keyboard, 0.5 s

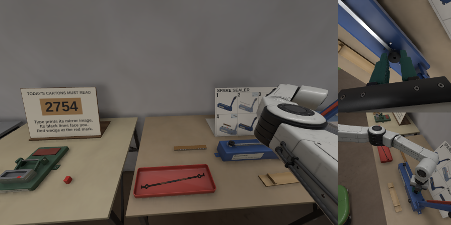R 534 409 393, 0 100 0, 48 0 87, 26. Base. Camera 514, 0 54 84, 100 0 0

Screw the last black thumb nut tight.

> z16
